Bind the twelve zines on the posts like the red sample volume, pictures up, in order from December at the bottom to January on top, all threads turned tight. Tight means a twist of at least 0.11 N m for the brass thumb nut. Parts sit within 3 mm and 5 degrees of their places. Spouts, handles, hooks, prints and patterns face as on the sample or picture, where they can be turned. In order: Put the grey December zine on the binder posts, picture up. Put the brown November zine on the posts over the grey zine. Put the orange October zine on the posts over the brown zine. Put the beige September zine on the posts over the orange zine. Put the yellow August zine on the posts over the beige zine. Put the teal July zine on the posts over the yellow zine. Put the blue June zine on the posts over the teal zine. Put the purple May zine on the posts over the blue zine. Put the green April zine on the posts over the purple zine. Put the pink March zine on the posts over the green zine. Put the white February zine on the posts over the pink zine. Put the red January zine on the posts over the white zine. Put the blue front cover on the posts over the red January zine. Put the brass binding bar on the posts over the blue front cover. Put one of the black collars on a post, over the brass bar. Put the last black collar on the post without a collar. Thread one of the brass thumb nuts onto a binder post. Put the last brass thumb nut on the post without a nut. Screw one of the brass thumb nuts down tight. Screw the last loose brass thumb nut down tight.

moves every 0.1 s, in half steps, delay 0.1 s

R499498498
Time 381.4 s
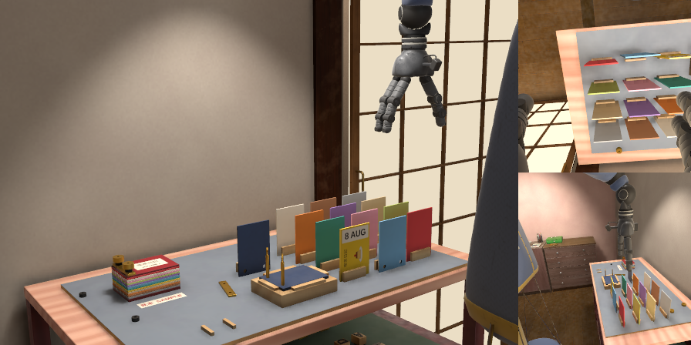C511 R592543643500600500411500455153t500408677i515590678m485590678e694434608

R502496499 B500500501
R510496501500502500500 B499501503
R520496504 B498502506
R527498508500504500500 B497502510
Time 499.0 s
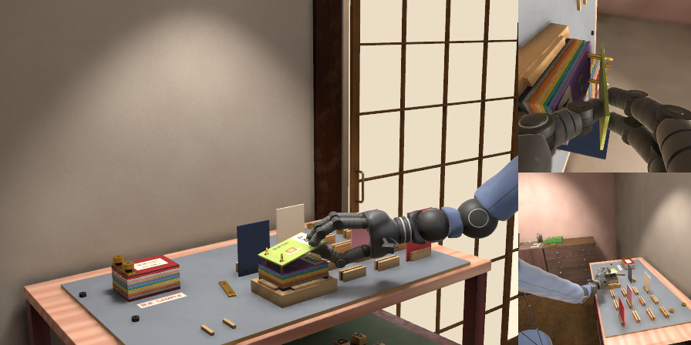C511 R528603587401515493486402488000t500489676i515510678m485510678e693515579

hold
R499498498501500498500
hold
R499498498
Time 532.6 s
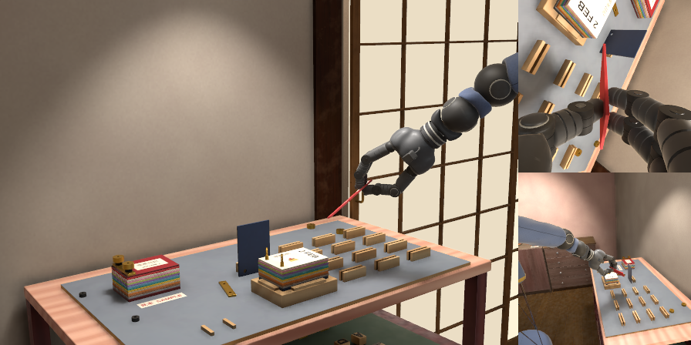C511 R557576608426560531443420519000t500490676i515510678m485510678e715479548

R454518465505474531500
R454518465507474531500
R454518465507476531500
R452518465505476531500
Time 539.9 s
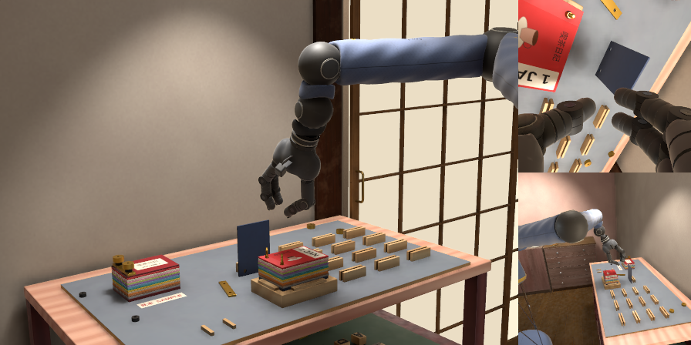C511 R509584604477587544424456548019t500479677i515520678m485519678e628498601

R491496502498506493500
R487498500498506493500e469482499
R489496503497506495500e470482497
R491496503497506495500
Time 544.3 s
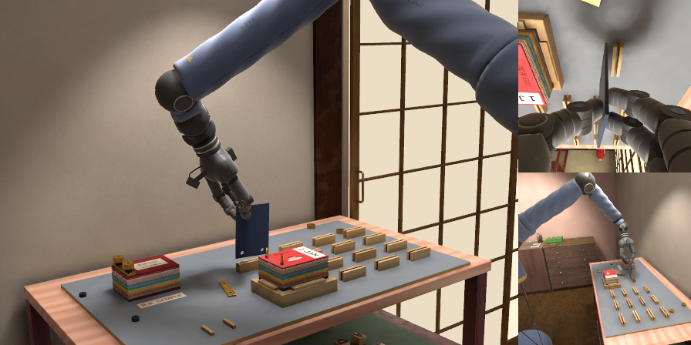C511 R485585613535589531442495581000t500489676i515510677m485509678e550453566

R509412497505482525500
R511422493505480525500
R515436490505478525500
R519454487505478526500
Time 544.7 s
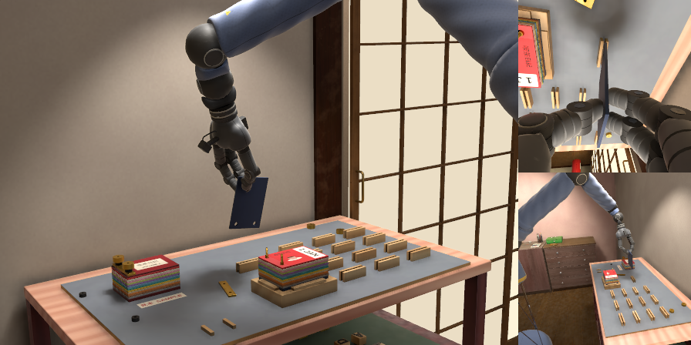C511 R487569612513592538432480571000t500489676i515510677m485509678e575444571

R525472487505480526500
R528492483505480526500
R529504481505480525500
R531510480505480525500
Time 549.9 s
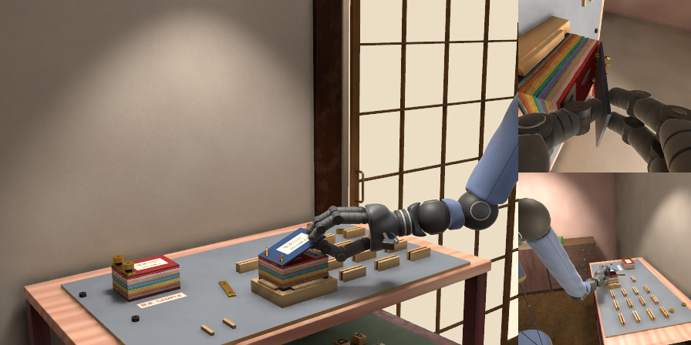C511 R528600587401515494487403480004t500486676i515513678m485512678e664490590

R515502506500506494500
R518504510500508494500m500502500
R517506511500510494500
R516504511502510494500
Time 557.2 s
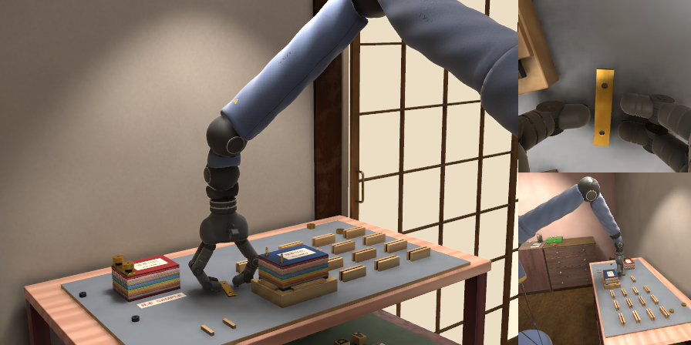C511 R476630591501600500405501470028t500474659i515525660m485525660e557466578

R501506498
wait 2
R502502499
R502504499
R502504499500498500500
hold
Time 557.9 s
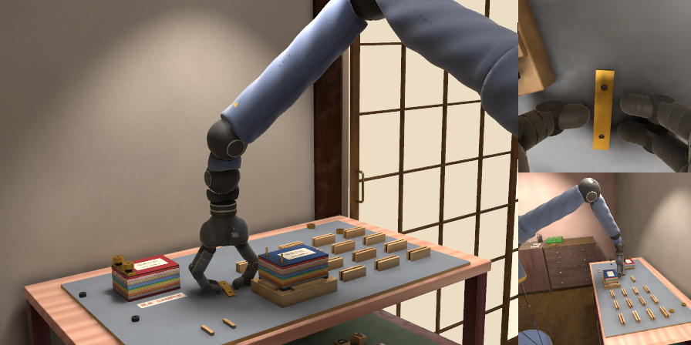C511 R476630591500600500405500470028t500474659i515525660m485525660e557467578

hold
R502502499
R502498499t500503500i500496501m500496501
Rt500504500
Rt500504500i500495500m500495500
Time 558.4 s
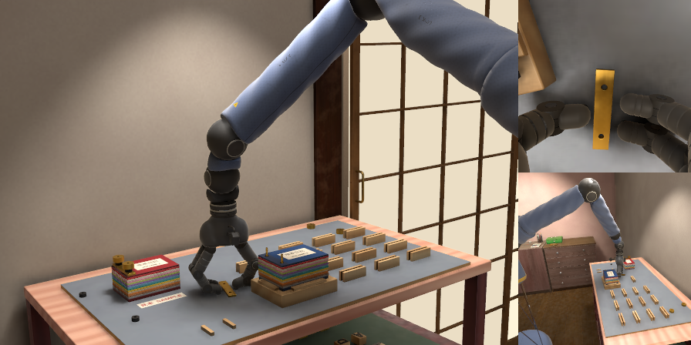C511 R475630591500600500405500469024t500476659i515523660m485523660e557467578

Rt500504500i500495500m500495500
Rt500503500i500495500m500495500
Rt500503500i500495500m500495500
Rt500503500i500495500m500495500
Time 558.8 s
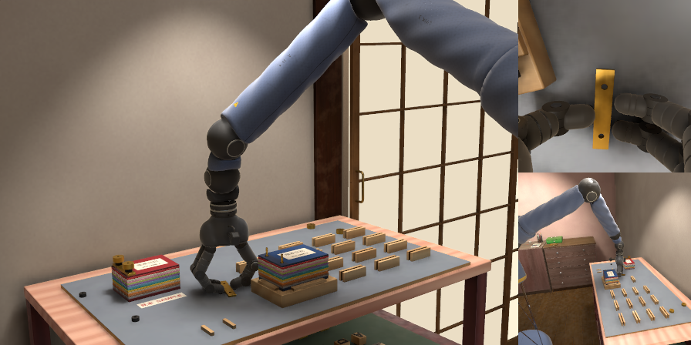C511 R476630591500600500405500469016t500480659i515518660m485518660e557467578

Rt500504500i500495500m500495500
Rt500501500i500495500m500495500
Rt500501499i500499499m500499499
Rt500502498i500498498m500498498
Ri500499498m500499498
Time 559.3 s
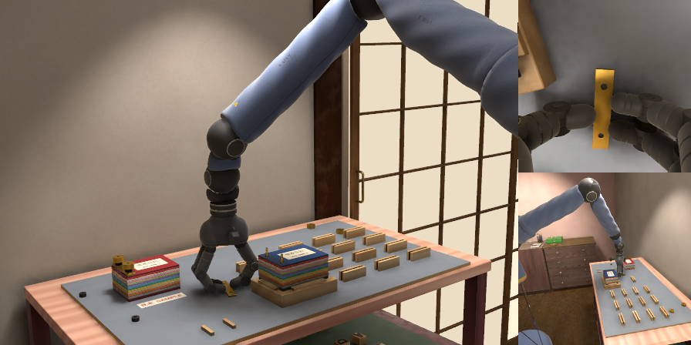C511 R476630591500600500405500469013t500480659i515515660m485515660e557467578

Rt500504498i500497499m500497499
R501494496t500504499
R501490496
R501484498
R502478499
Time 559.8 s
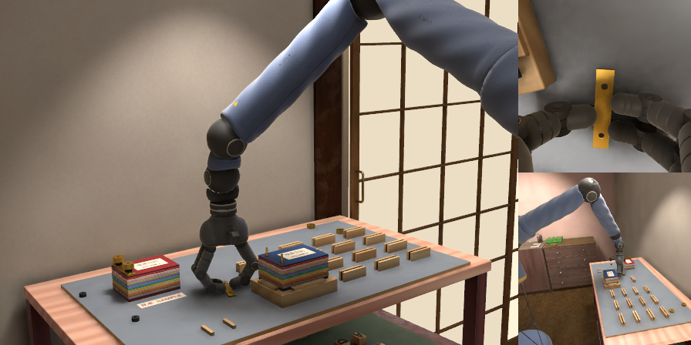C511 R476630591500600500405501469011t500481659i515514660m485514660e557466578

R502466499t500504498i500496499m500496499
R503452497
R503426497500496500500t500506497i500495498m500495498e517462486
R509406492500488500500e525448480
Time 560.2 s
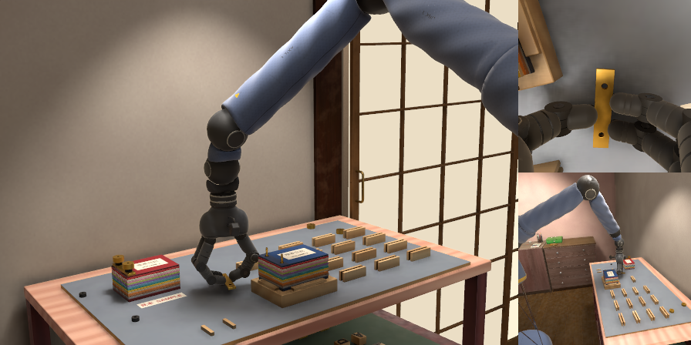C511 R476622591500600500405500469011t500481659i515514661m485514661e561460577

R525400485500482500500e541440481
R551410476500480500500t500507496i500494497m500494497e556442486
R572428467501478498500
R585446461501476498500
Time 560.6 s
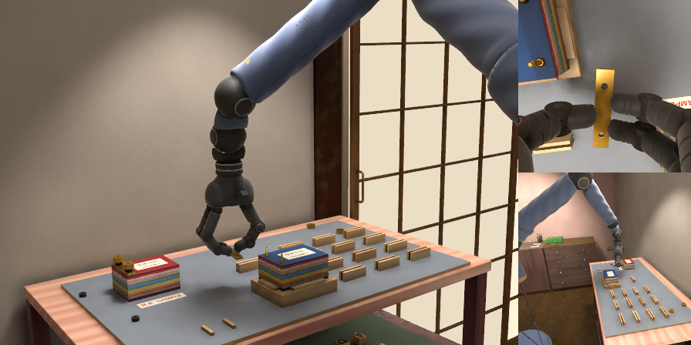C511 R483603588499600500410499457011t500481659i515514661m485514661e575447573

R587464459499478498500
R583478460499482498500
R560498472501490498500e537492503
R537514482501496498500e511504505
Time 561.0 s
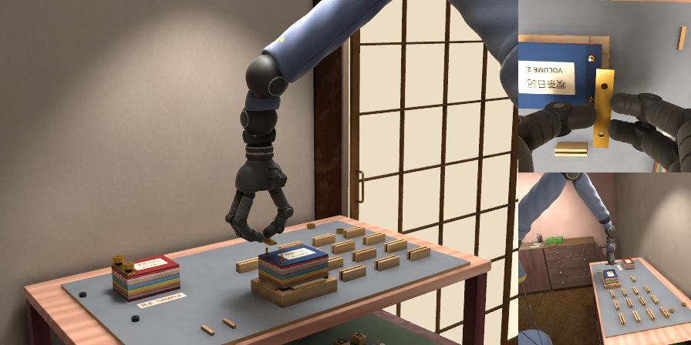C511 R500597580499600500417500444011t500481659i515514661m485514661e589441572

R515514490499498498500e496510507
Re496508507
R502498499
hold
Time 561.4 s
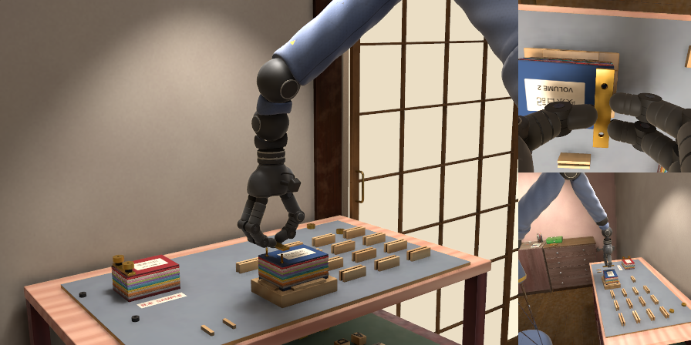C511 R503599579500600500418500443011t500481659i515514661m485514661e589441573

hold
hold
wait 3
R501494496
hold
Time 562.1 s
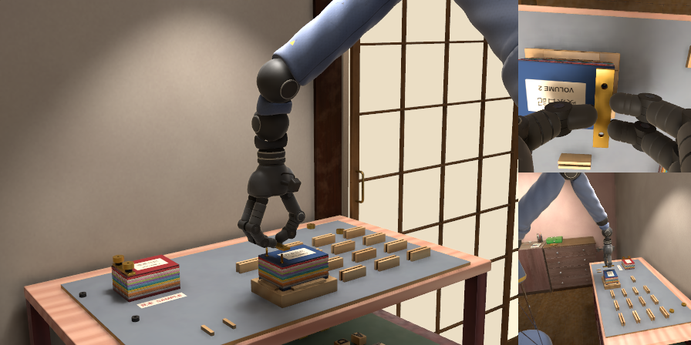C511 R503599579501600500418500443011t500481659i515514661m485514661e589441573

hold
hold
R500502500
R499508502
R500510500500498500500
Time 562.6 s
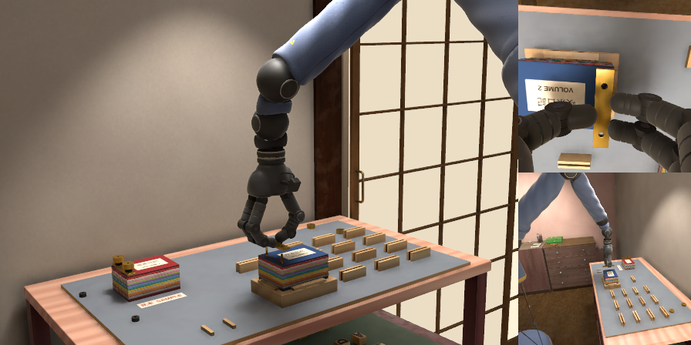C511 R503600579501600500418500443011t500481659i515514661m485514661e588442573

R501506498
R503504497
R503504497
R503506497
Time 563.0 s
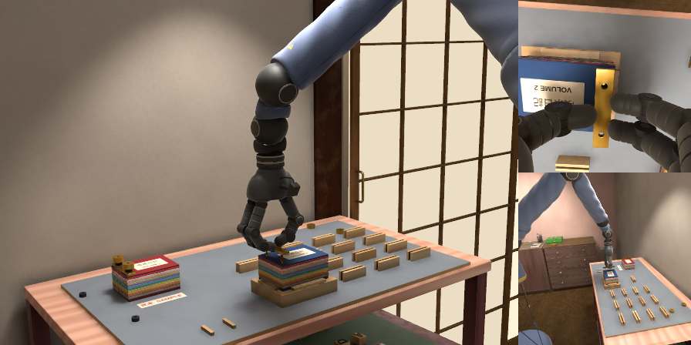C511 R503602579501600500418500442011t500481659i515514661m485514661e587443574

R501508498
R501510498
R501510498
R501508496
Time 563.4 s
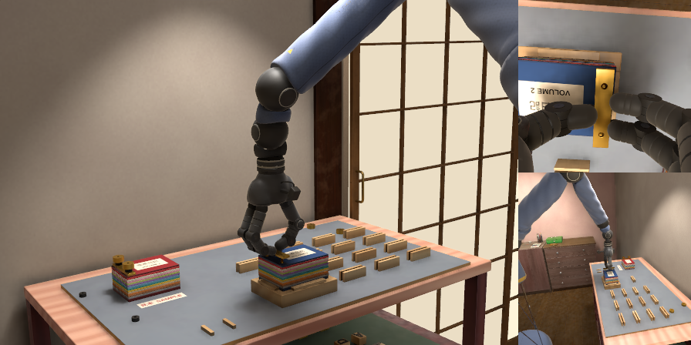C511 R503605579501600500418501442011t500481659i515514661m485514661e586445575

R501506496501500502500
hold
hold
hold
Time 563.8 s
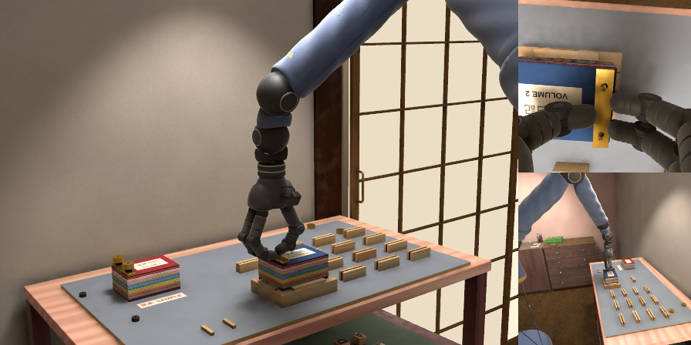C511 R503606579500600500418500442011t500481659i515514661m485514661e586446576

R501500498t500504498i500497498m500497498
Rt500501500i500500501m500500501
Rt500498500i500502500m500502500
R503494497t500497500i500503500m500503500
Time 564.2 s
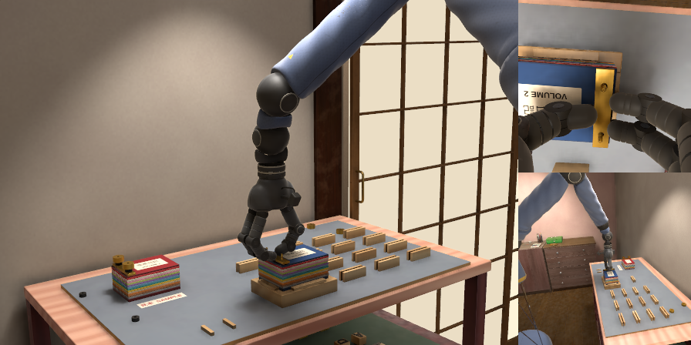C511 R503607579500600500418500442011t500481659i515514661m485514661e586446576

R503484497t500495500i500505500m500505500
R502470499t500497500i500506500m500506500e503488490
R501446498t500499499
R501430498i500503499
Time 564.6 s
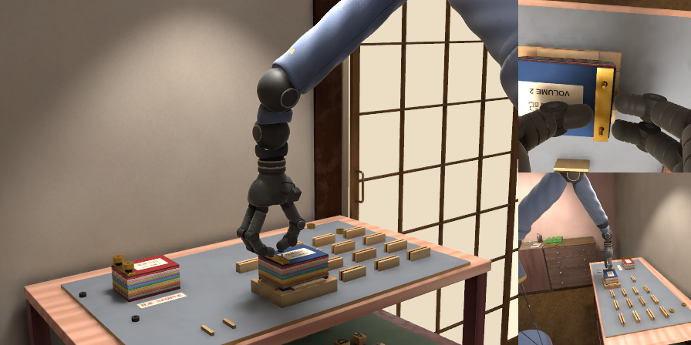C511 R503599579500600500418500442021t500477659i515520661m485520661e588442573

R501436496
R502458499
R502480499m500500499
R500492500
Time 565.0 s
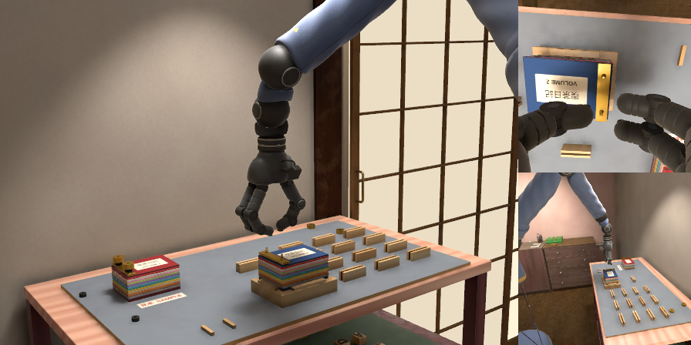C511 R503592579500600500418500442022t500477658i515521660m485521661e592438571

hold
hold
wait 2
R503496497
hold
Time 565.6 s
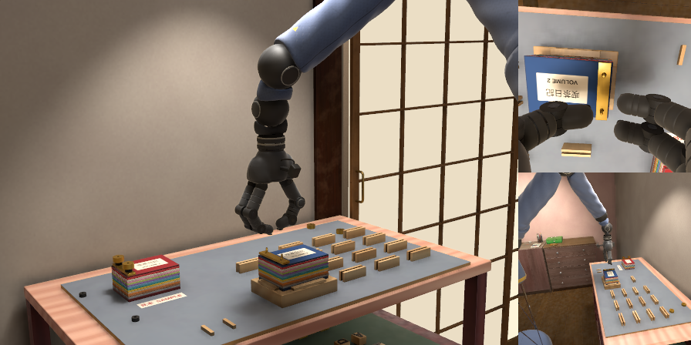C511 R503592579500600500418500442022t500477658i515521660m485521660e592438571

hold
hold
B503500503
B512500511
B524499522
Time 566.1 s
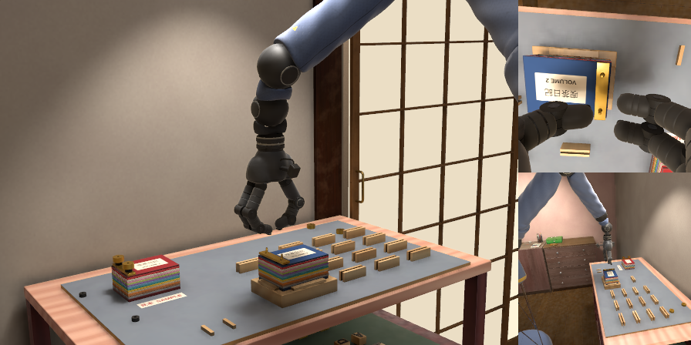C511 R500591578499600500419500441022t500477658i515521660m485521660e588438571

B535499532
B543499540
B548500545
B550500547
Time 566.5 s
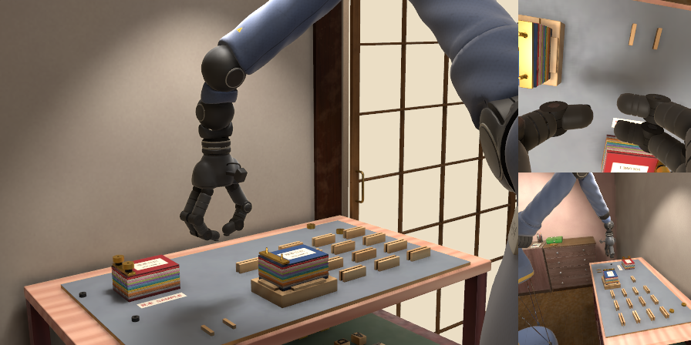C511 R463592566500600500426500433022t500477658i515521660m485521660e553438569

B547499545
R507494498500500500500 B541499539
B532499530
B521500519
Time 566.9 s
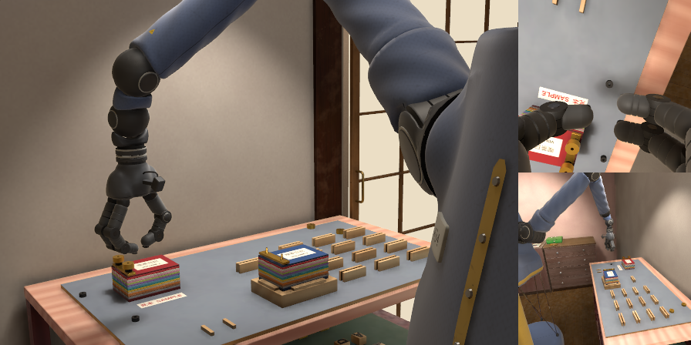C511 R429592550501600500434501425022t500477658i515521660m485521660e519438563

hold
hold
R505494497
hold
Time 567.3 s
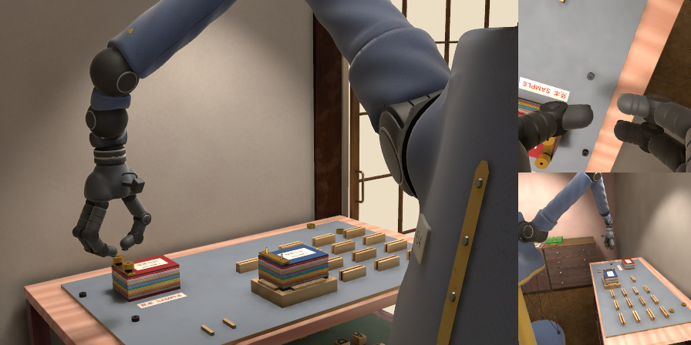C511 R426591548500600500435500424022t500477658i515521660m485521660e515437562

hold
hold
hold
hold
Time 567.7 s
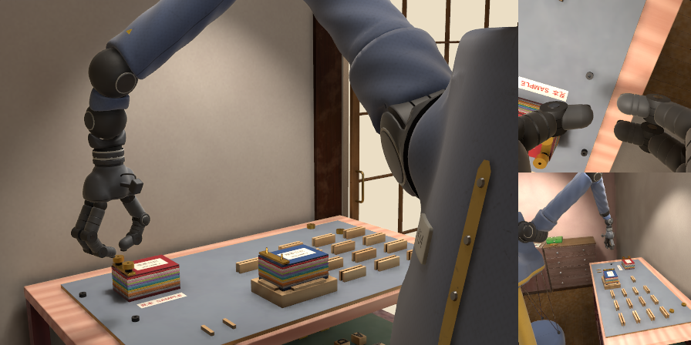C511 R425592547500600500435500424022t500477658i515521660m485521660e514438562

R506506502500502500500
R507522504500506500500
R511546512500512500500
R516566517500518500500
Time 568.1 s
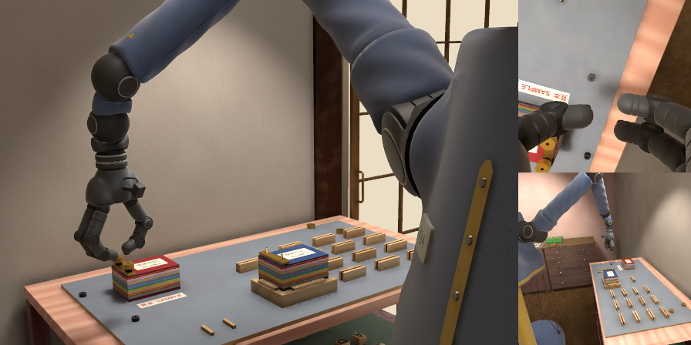C511 R426597549500600500432500427022t500477658i515521660m485521660e513441564

R520576518500522500500e481556536
R518576518499524502500e481556534
R515570513501522502500
R514564510502518501500
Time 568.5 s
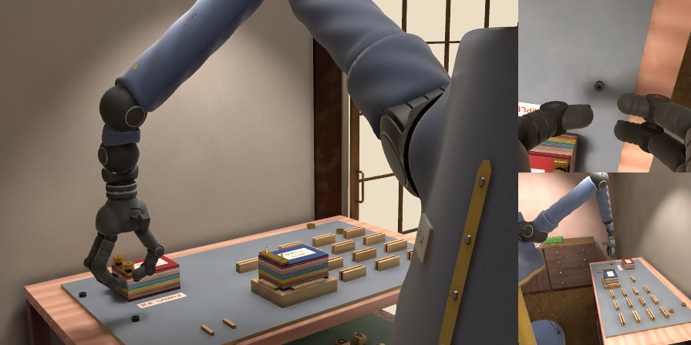C511 R429614553500600500421500439022t500477658i515521660m485521660e509452571

R509548505500510500500
R506532502
R502514499
hold
